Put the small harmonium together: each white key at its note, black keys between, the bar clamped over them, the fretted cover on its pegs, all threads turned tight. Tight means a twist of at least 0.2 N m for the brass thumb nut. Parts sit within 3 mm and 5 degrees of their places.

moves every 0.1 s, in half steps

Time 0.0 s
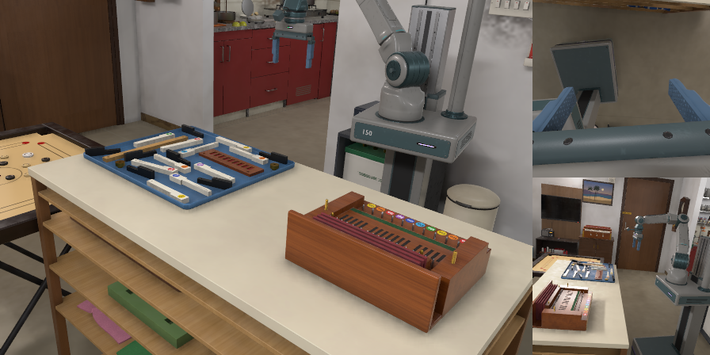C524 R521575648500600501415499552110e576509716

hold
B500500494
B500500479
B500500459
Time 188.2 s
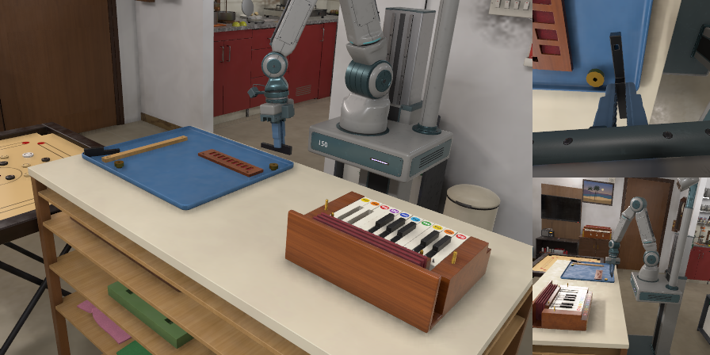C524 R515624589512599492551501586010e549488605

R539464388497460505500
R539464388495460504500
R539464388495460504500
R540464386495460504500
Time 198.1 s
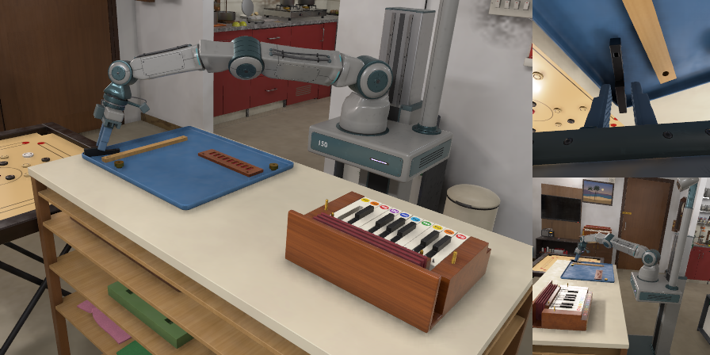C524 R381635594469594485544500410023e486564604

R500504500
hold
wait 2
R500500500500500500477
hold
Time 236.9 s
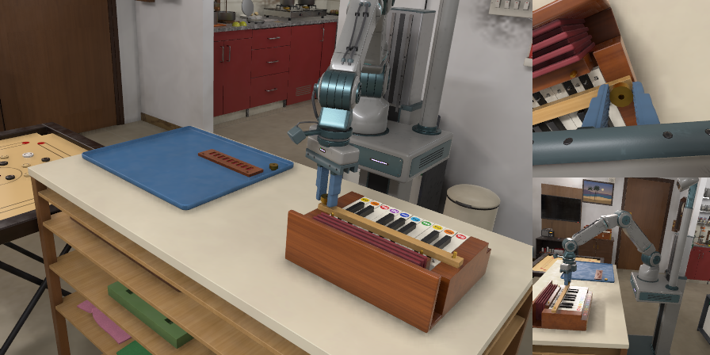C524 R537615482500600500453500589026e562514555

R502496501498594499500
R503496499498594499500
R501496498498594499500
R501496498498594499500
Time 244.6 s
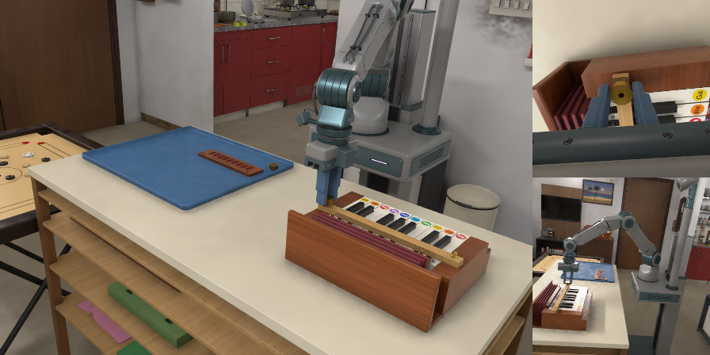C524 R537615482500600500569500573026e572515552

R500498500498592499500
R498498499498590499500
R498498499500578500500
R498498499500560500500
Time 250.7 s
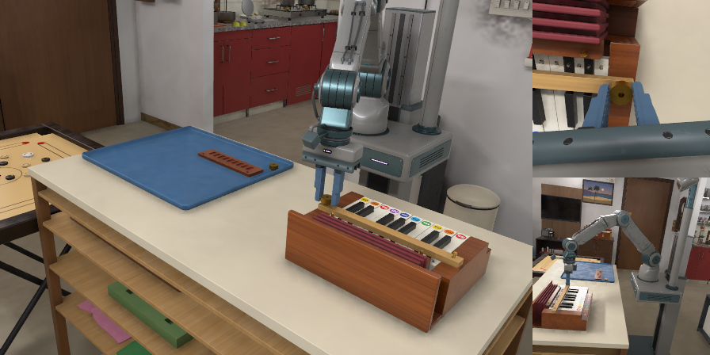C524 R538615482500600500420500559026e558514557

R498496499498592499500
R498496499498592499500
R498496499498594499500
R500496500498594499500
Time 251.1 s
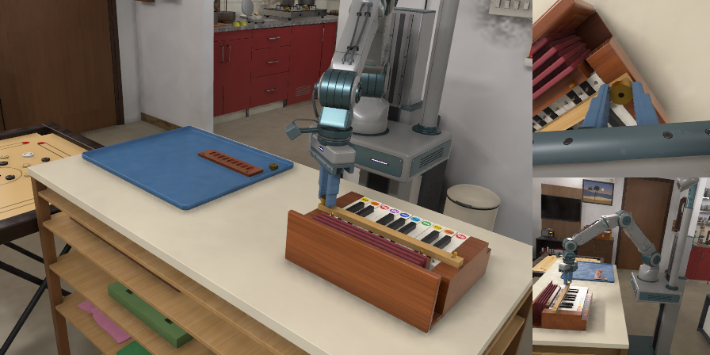C524 R538615482500600500477500597026e563514555

R500496500498592499500
R500496500498592499500
R498496499498594499500
R498494499498594499500
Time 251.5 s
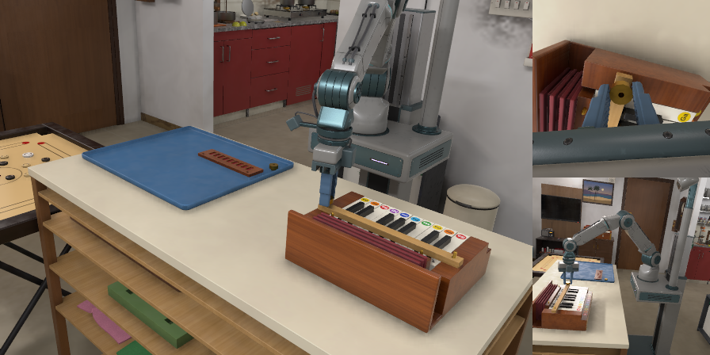C524 R538615482500600500546500589026e569515553

R498494499498594499500
R500494500497594501500
R500494500497592501500
R500496500498590499500
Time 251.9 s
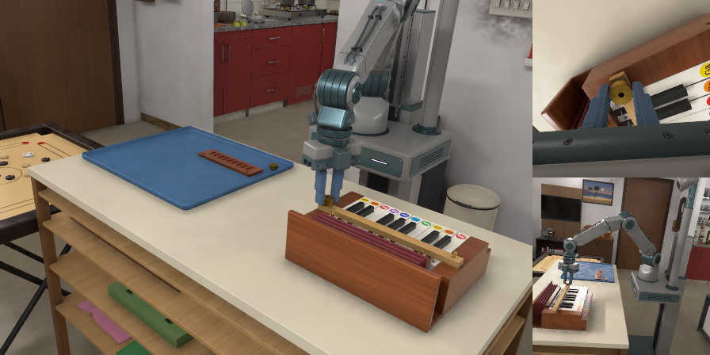C524 R538615482500600499592500538026e574516551

R500496500498578499500
R500496500500562500500
R500496500500536500500
hold
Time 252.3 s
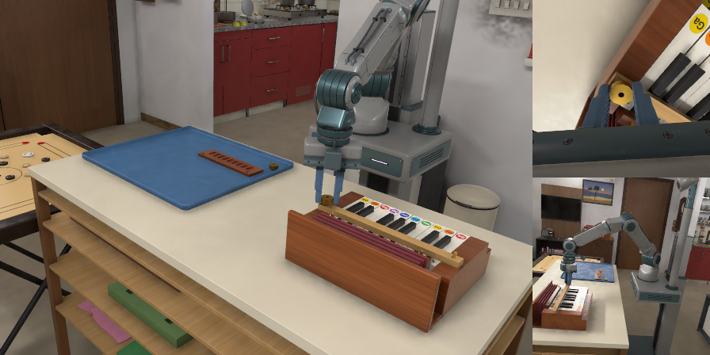C524 R538615482500600500600500493026e578518550

R500496500500502500500
hold
hold
R500496500500486500511
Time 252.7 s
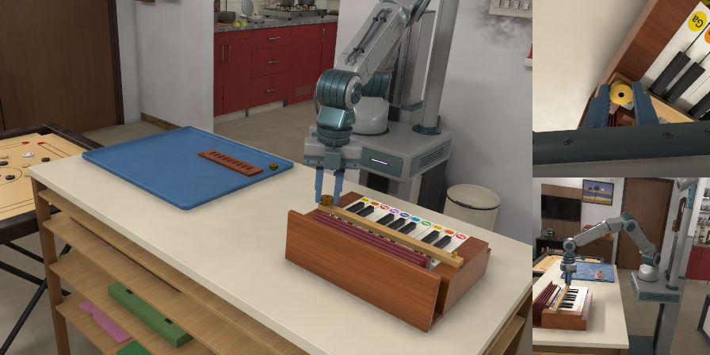C524 R538615482500600500600500492026e578518550

R500496500500468500500
R500496500500436500500
R501500503502408501500
R499502502502396501500
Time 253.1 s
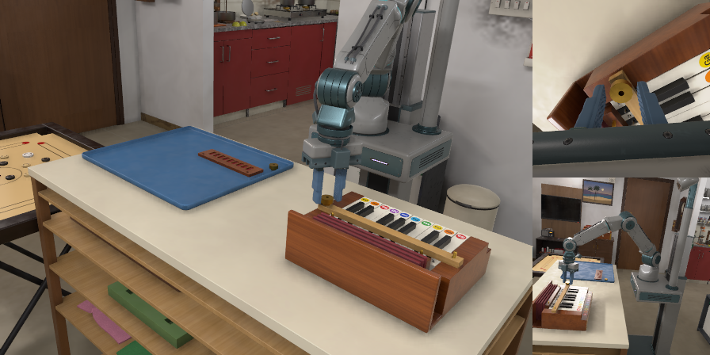C524 R538615482500600500589500546037e575516551

R500500500502392501500
R500500500500392500500
R500500500500392500500
R499500502501392503500
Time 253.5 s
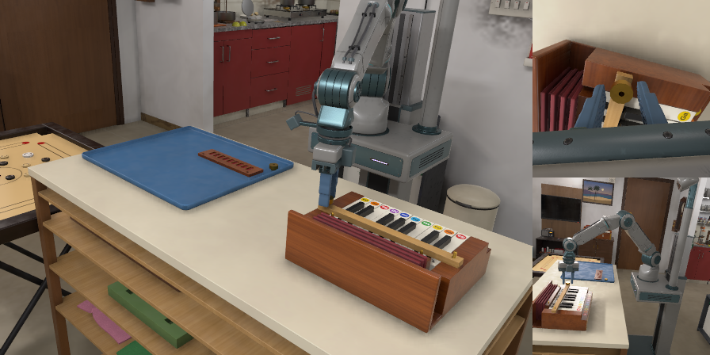C524 R538615482500600500537500593037e568515553

R502500501501394503500
R502500501502394501500
R499500502502392501500
R497500501502392501500
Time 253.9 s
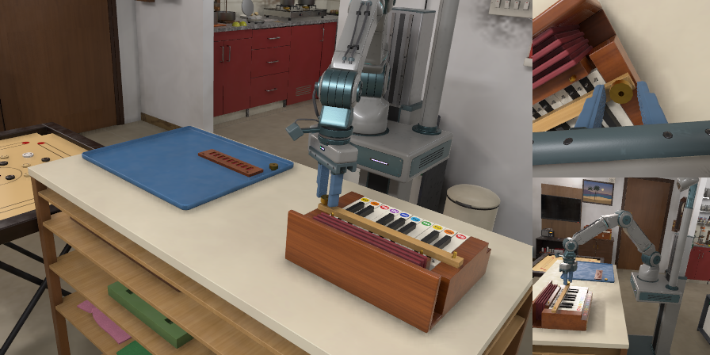C524 R538615482500600500449500586037e562513556

R500500500502394501500
R500502500502394501500
R500502500500392500500
R500500500500392500500
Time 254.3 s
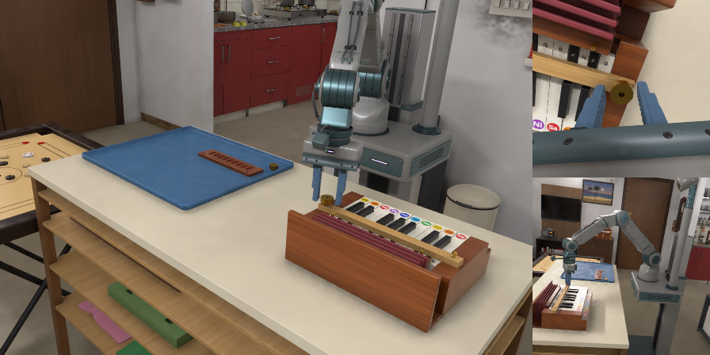C524 R538615482500600500405500533037e555514557

R500500500502394501500
R500500500502394501500
R500500500502392501500
R499500502502392501500
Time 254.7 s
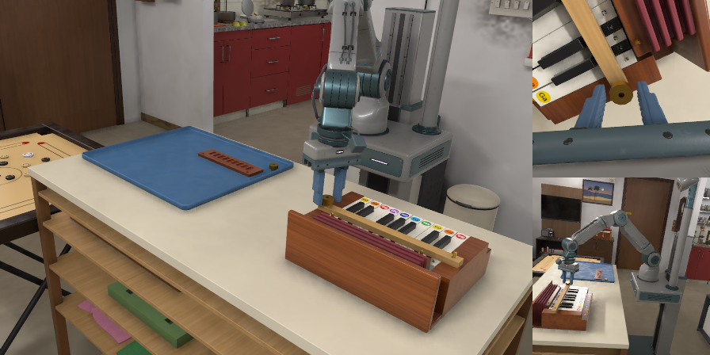C524 R538615481500600500411500454037e548515559

R501500503500394500500
R500500500500394500500
R500500500502392501500
R500500500502392501500
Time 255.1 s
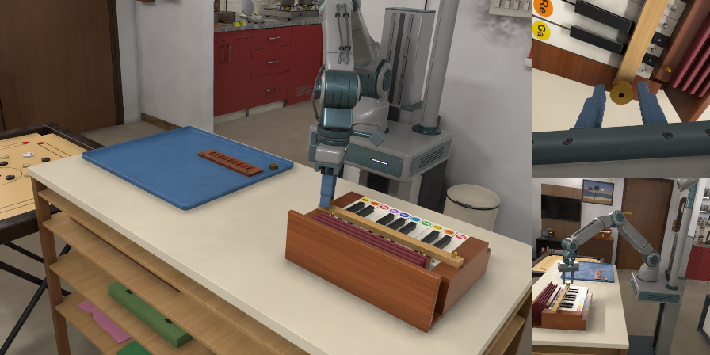C524 R538615482500600500482500402037e542517561

R500500500500396500500
R500500500500416500500
R500500500500438500500
R502500501500466500500
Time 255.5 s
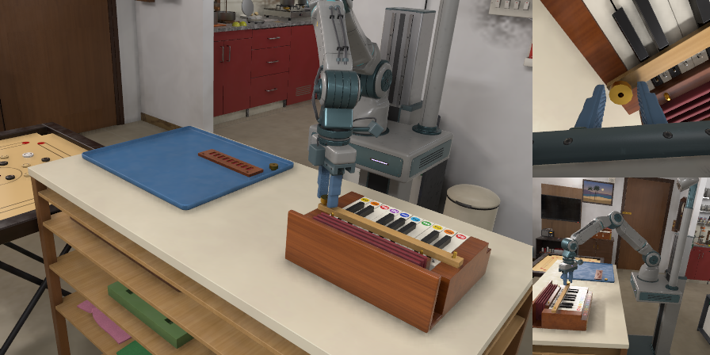C524 R538615482500600500538500408037e536519562

hold
R500500500
hold
R500500500500502500486
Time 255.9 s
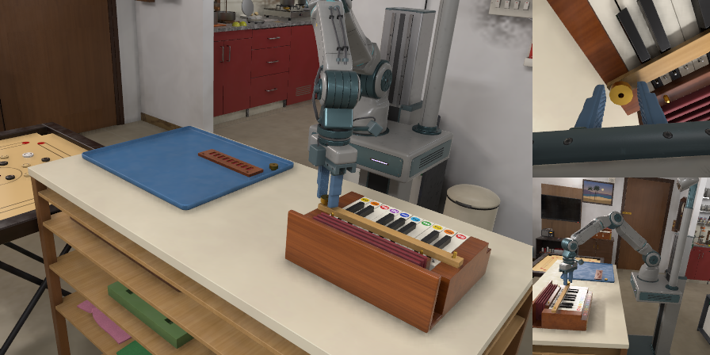C524 R538615482500600500539500408037e536519562

R498500499500514500500
R498500499500530500500
R498500499499556502500
R498500499498582499500
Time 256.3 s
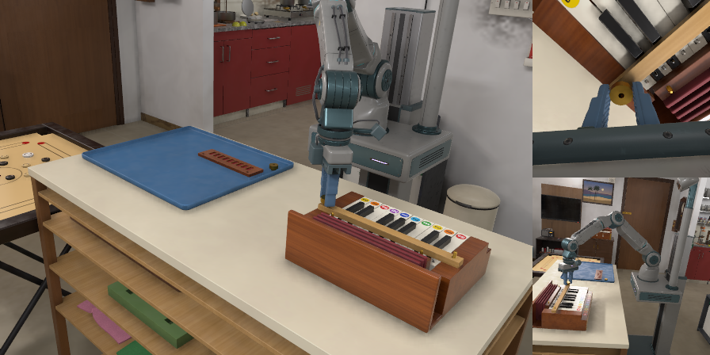C524 R538615482500600500509500400026e538518561

R498498499498592499500
R498498499498594499500
R498498499500594500500
R498498499500594500500
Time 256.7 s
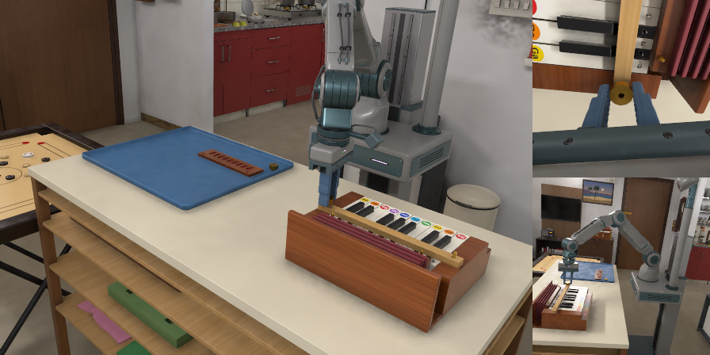C524 R538615481500600500442500419026e544516560

R498498499500592500500
R498498499500592500500
R498498499498594499500
R497498501498594499500
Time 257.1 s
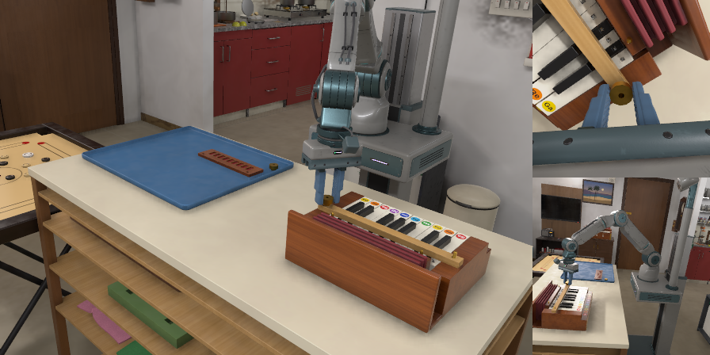C524 R538615481500600500406500467026e549515559

R499498502500592500500
R499496502500592500500
R500496500500594500500
R500496500498594499500
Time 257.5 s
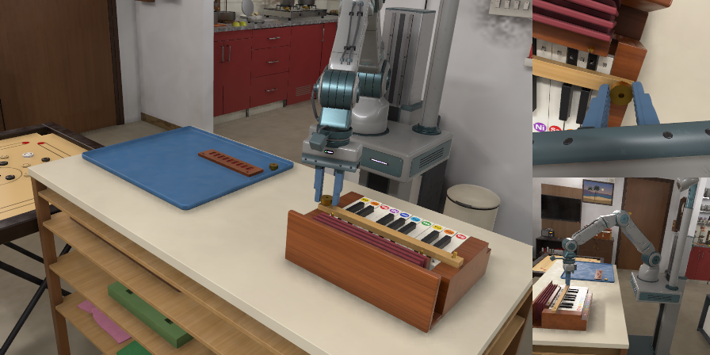C524 R537615481500600500410500544026e555514557

R500496500498594499500
R500496500498592499500
R500496500500592500500
R500496500498594499500
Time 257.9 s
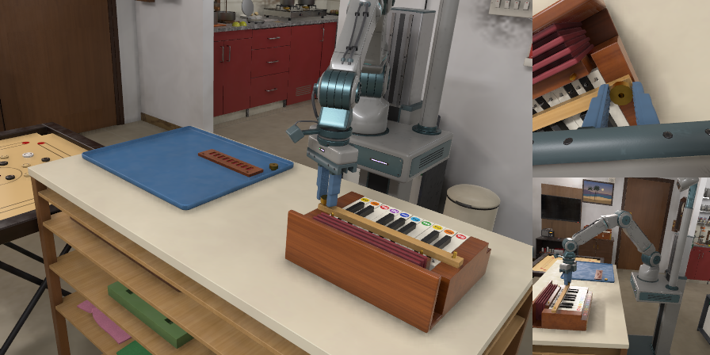C524 R537615482500600500460500592026e561514555

R500496500498594499500
R500496500498592499500
R500496500498592499500
R501496498498594499500
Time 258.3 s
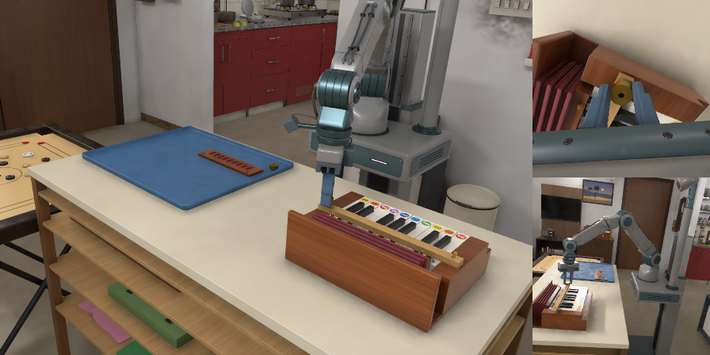C524 R537615482500600500520500598026e567514554

R501496498498594499500
R501496498498592499500
R500496500498592499500
R500496500498594499500
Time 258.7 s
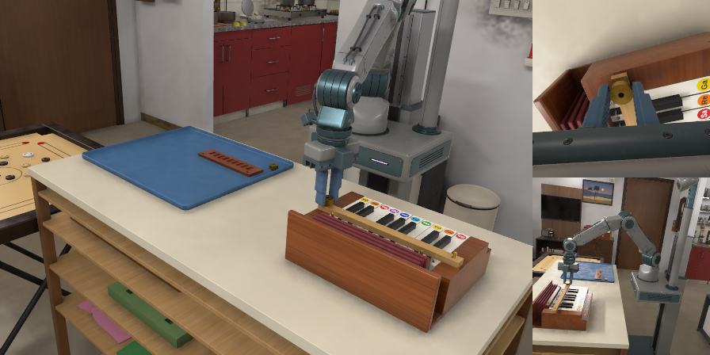C524 R538615482500600500584500554026e572516552

R500496500500594500500
R500496500500586500500
R500496500498570499500
R500496500498548499500
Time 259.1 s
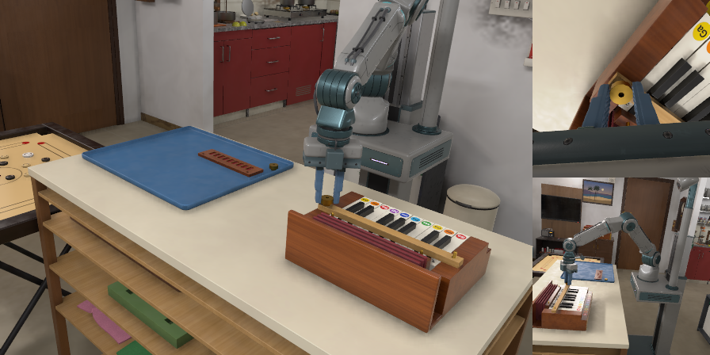C524 R538615482500600500600500499026e577517550

R500496500500524500500
hold
hold
R500496500499486502511
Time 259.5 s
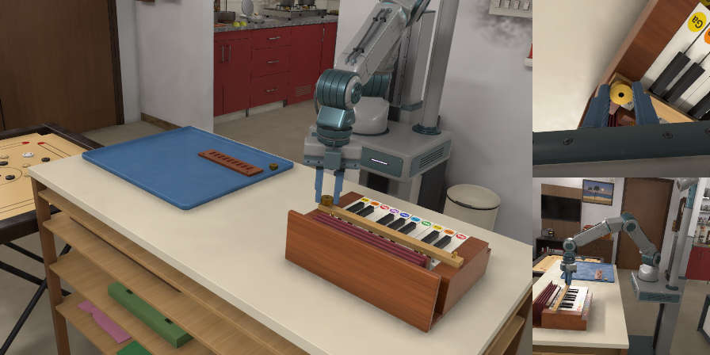C524 R538615482500600500600500493026e578518550

R500496500499466502500
R500498500502436501500
R499502502502408501500
R499502502502396501500
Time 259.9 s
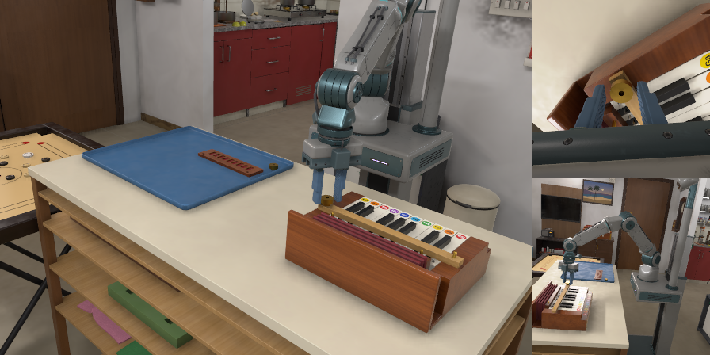C524 R538615482500600500589500546037e575516551

R499500502502392501500
R500500500502392501500
R500502500502392501500
R500500500502394501500
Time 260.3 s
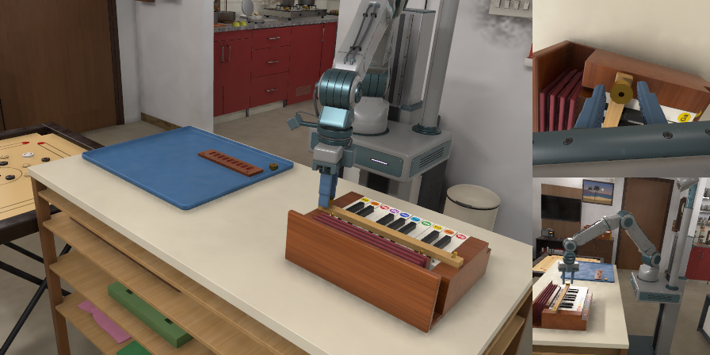C524 R538615482499600500527500596037e568515553

R500500500502394501500
R500500500502392501500
R499500502502392501500
R499500502502394501500
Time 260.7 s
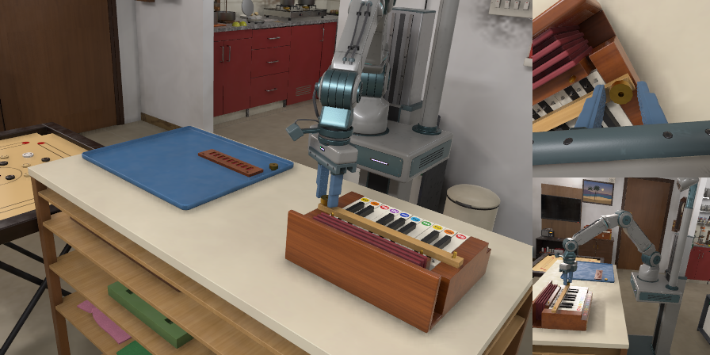C524 R537615482499600500449500586037e562514556

R500500500502394501500
R500500500502392501500
R500500500502392501500
R500502500502394501500
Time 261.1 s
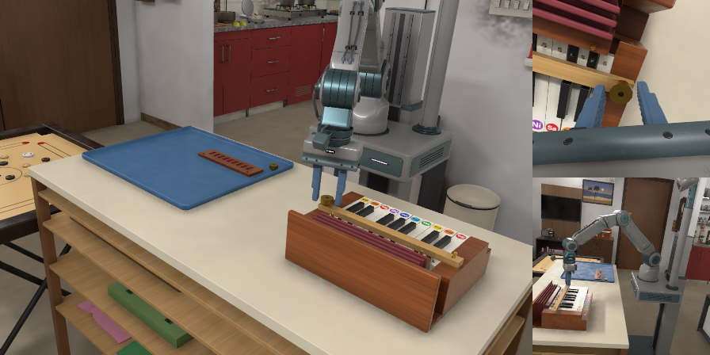C524 R537615482499600500403499523037e555514557

R500502500502394501500
R500500500502392501500
R499500502502392501500
R500500500502394501500
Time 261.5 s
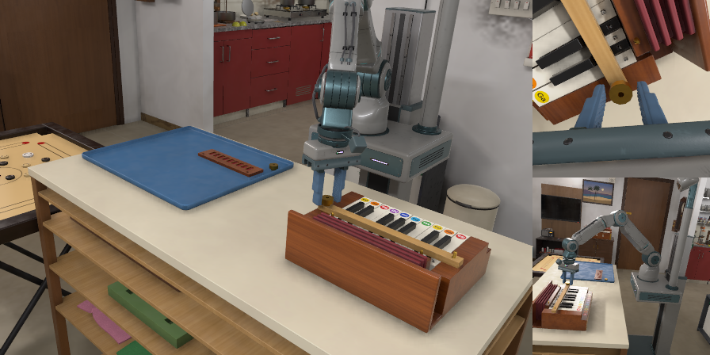C524 R537615482499600499416499445037e548515559

R500500500502394501500
R500500500502392501500
R500502500502392501500
R500502500502392501500
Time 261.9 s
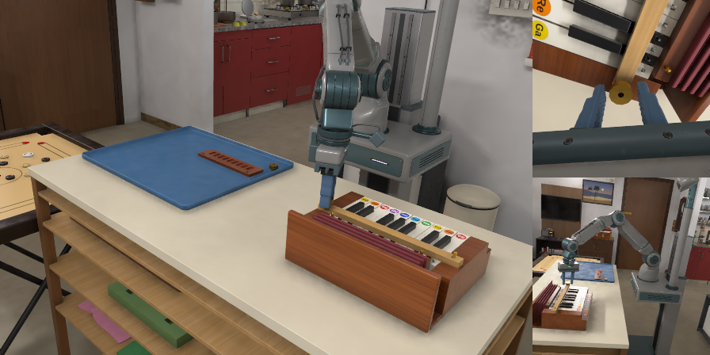C524 R537615481499600500482499402037e542517561

R500500500502396501500
R499500502502416501500
R500500500500438500500
R500500500501466498500
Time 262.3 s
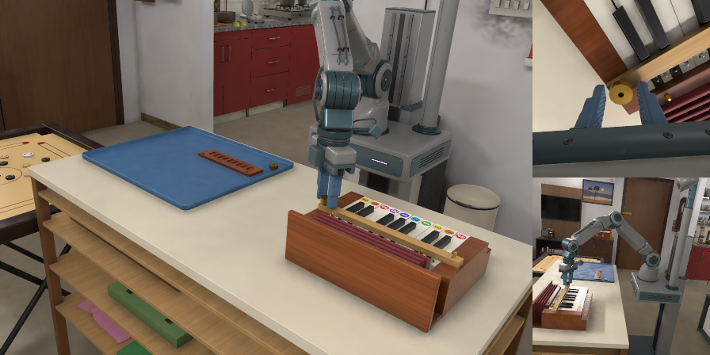C524 R537615481499600499538500408037e536519562

R500500500
R500500500500500500500
hold
R500500500500502500463
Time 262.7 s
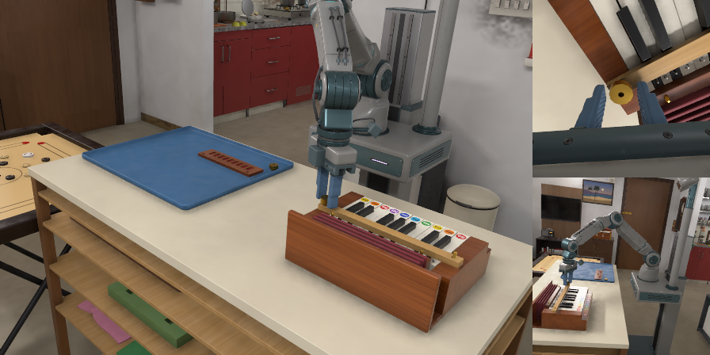C524 R537615481499600500540500408036e536519562

R502500501500514500500
R504500500500530500500
R503500502498558499500
R502500501498582499500
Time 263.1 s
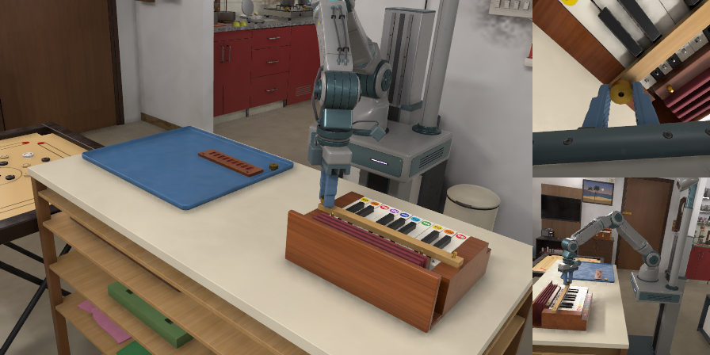C524 R537615482500600500509500400026e538518562

R502500501498592499500
R502498501498594499500
R503498499498594499500
R503498499498594499500
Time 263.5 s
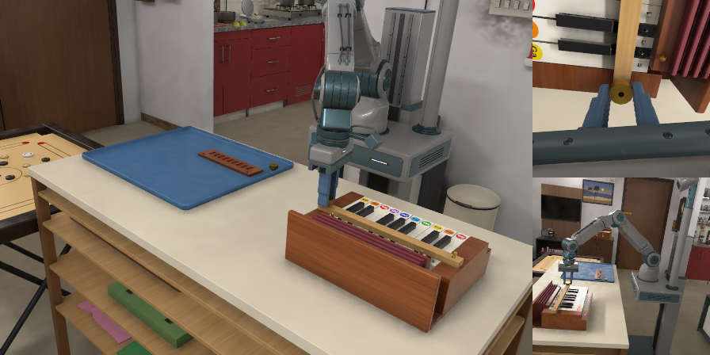C524 R537615482500600500442500418025e544516560

R501498498498594499500
R501498498498594499500
R501498498498594499500
R501498498498594499500
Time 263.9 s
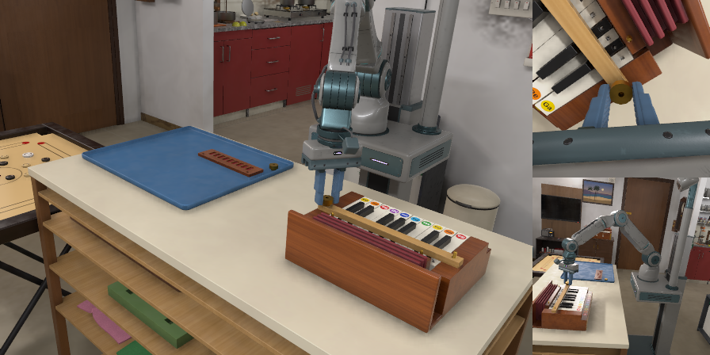C524 R537615482500600500406500467025e550515559

R501498498497594501500
R501498498497594501500
R499496497498594499500
R499496497498594499500
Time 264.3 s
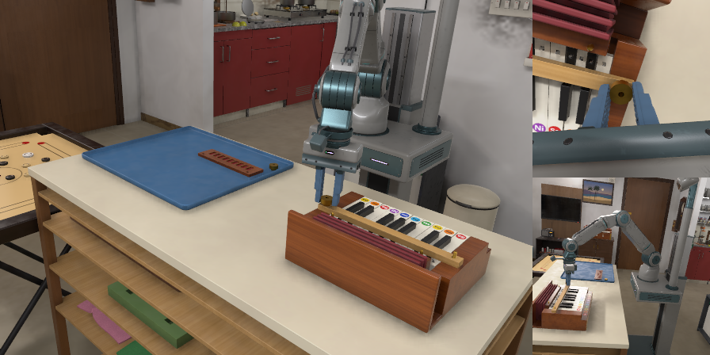C524 R538616482500600500411500545025e556514557

R498496499498594499500
R498496499498594499500
R498496499497594501500
R498496499497594501500
